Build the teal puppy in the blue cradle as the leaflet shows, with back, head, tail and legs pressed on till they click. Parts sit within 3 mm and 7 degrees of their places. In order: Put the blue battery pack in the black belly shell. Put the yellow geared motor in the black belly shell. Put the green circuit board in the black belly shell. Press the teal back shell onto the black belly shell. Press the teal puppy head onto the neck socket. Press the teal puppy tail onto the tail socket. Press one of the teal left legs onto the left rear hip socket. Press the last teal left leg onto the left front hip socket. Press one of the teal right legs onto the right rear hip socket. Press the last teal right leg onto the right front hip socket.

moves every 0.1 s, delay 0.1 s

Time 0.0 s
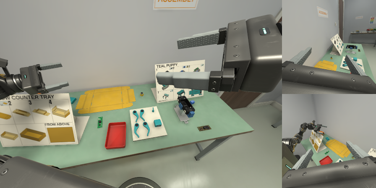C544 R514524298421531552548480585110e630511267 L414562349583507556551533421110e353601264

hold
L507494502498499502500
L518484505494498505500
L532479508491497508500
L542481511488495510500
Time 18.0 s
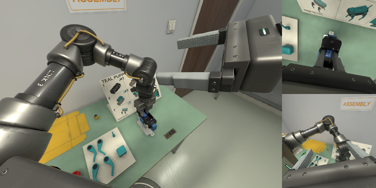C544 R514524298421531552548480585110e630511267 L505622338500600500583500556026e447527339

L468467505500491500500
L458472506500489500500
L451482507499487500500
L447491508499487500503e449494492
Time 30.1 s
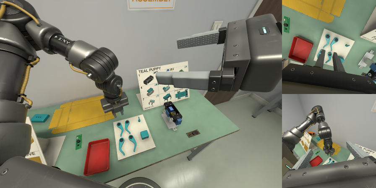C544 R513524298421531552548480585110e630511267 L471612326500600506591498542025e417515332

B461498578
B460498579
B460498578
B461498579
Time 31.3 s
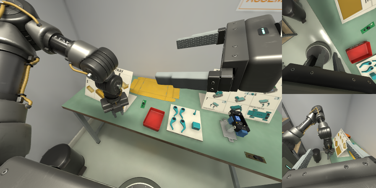C544 R513524298421531552548480585110e629511269 L471612327500600506591497542025e416515331

L502501501 B491500519
R502500501 B496500511
hold
L501500501
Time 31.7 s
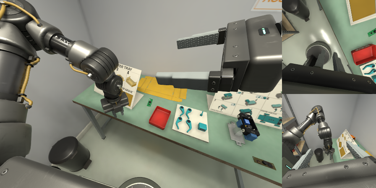C544 R514524298421531552548480585110e630511268 L471612327500600506591497542025e418515333

hold
R500500500
hold
hold
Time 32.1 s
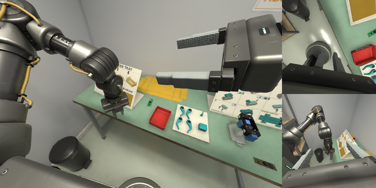C544 R514524298421531552548480585110e630511267 L471612327500600506591498542025e418515333

hold
hold
R501510514496503498495
R502520528493507496487
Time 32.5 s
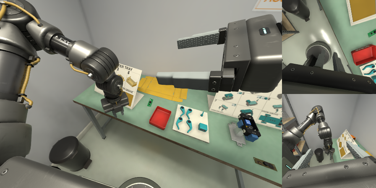C544 R514524298421531552548480585110e630511267 L471612327500600506591498542025e418515333

R502528540490510494500
R503532547488512494480
R503535549487512493500
R504536549487513493492
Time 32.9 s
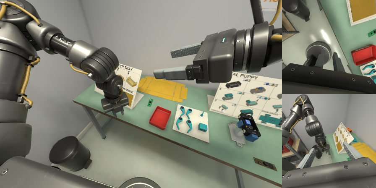C544 R515534313430543556557487581089e624513275 L471612327500600506591498542025e418515333

R505535548488513493500e476501522
R505535548488513493494e475501521
R504534547488512493500
R504536547488512493494
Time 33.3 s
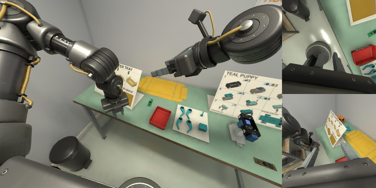C544 R517550335446562558571496570075e613515287 L471612327500600506591498542025e418515333

R504538545488512493500
R504541542489512493494
R503544538490511494500
R503547534491510495494
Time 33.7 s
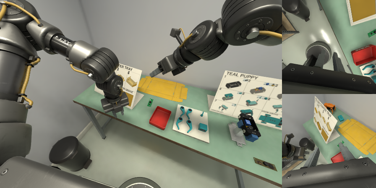C544 R519566353462575553581500559063e601520297 L471612327500600506591498542025e418515333

R503549529493508496500
R503551526494507496496
R502553522495506497500
R502554520495505497497
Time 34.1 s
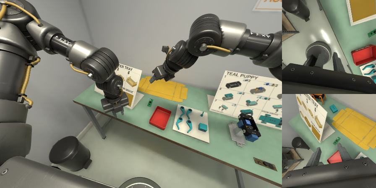C544 R520584363471582549586501550053e595527302 L471612327500600506591498542025e418515333

R502555518495505497500
R502555518495505497496
R501555518496505498500e481528510
R501555518496505498497e479529509
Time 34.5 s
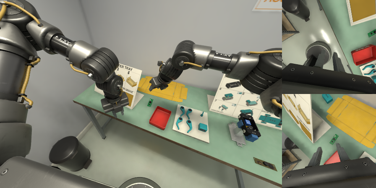C544 R521606371477587544590501544046e587540308 L471612327500600506591498542025e418515333

R501554518496505497500
R501553518495505497497
R501550516496505498500
R501545513497504498500
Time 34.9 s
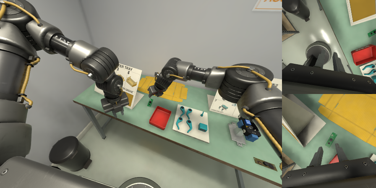C544 R522631379484591538593501537040e574555312 L471612327500600506591498542025e418515333

R501530508
R500514504
R501504501
hold
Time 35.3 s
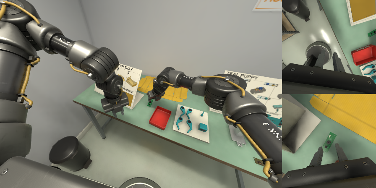C544 R522642382487592536594500534040e570560313 L471612327500600506591498542025e418515333

hold
hold
hold
R498507502500501500494
R496515505500501500491
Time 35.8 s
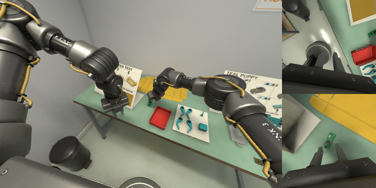C544 R522642382487592537594500534040e570561313 L471612327500600506591498542025e418515333

R495520507
R496519508
R497516506
R498512505
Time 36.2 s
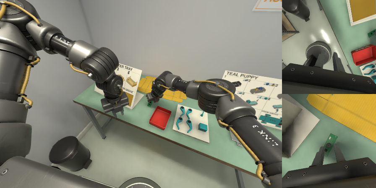C544 R520649385487592536594500534031e565566313 L471612327500600506591498542025e418515333

hold
hold
hold
R500500500500500500476
hold
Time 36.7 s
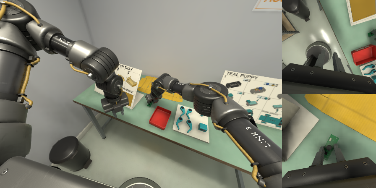C544 R520652386487592537594500534031e562568312 L471612327500600506591498542025e418515333

hold
hold
hold
hold
R503487499
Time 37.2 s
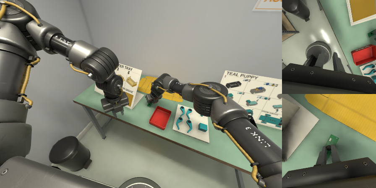C544 R520653386487592537594500534015e562568312 L471612327500600506591498542025e418515333

R508474499
R520463497500501500500
R531461494
R539458494
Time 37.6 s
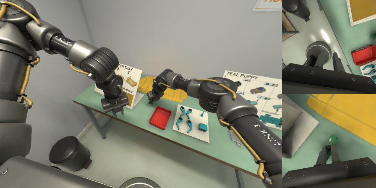C544 R523644385487592537594500533015e568562313 L471612327500600506591498542025e418515333

R540458494
R540457494
R539459493500501500500
R541461490
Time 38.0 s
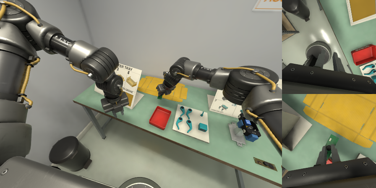C544 R539627383487592537594500533015e585550310 L471612327500600506591498542025e417515333

R543464488499501500500
R546470484
R549476480
R550484477500501500500
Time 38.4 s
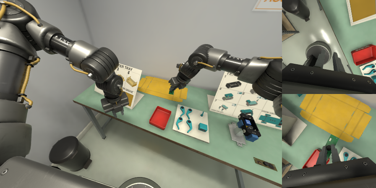C544 R556612378488592537595500532015e601541304 L471612327500600506591498542025e418515333

R550491474e545493472
R549497471e544495469
R548501469
R548504468499501500500
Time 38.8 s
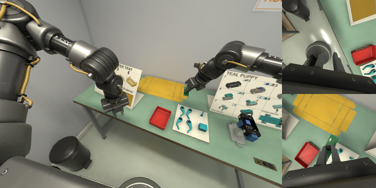C544 R579608365488592538595500531015e624538288 L471612327500600506591498542025e418515333

R548504469
R548504469
R548504469
R548503468500501500500
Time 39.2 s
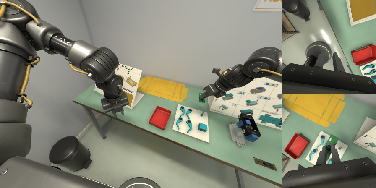C544 R598609352488592537595500530015e639541272 L471612327500600506591498542025e418515333

R548504468
R548504468
R548504469e521504459
R547504469499501500500
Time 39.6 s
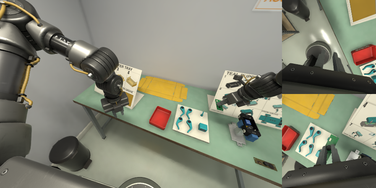C544 R615611341489592538596500529015e647543259 L471612327500600506591498542025e418515333

R548504469
R548504469
R548504469500501500500
R542509472
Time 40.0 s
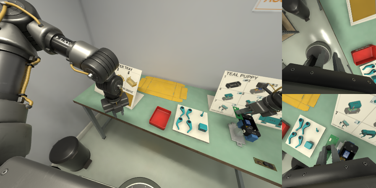C544 R635613328489592537596500528015e654546243 L471612327500600506591498542025e418515333

R533513478
R520513487
R507509495
hold
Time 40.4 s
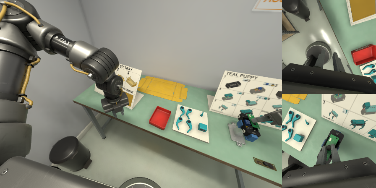C544 R648617319489592537596500528015e656549232 L471612327500600506591498542025e417515333

R499501501
hold
R500500500
hold
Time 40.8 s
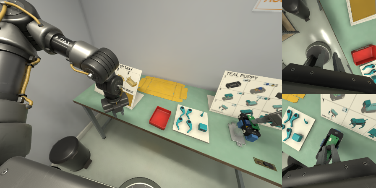C544 R648618318489592537596500528015e656550232 L471612327500600506591498542025e418515333

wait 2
R498504500500501500500
R498507499
R498508499
R500508500
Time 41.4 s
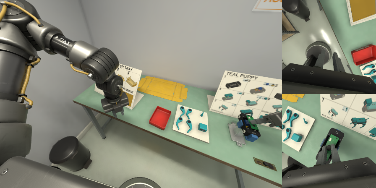C544 R648620318489592537596500527015e656550232 L471612327500600506591498542025e418515333

R500507500
R500506500
hold
R500502499
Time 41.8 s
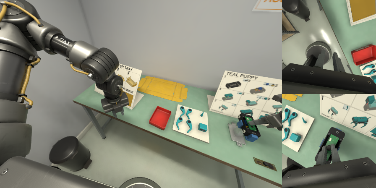C544 R648623318490592537596500527015e656551232 L471612327500600506591498542025e418515333

hold
hold
R499501499500500499515
R499500499500500499509
hold
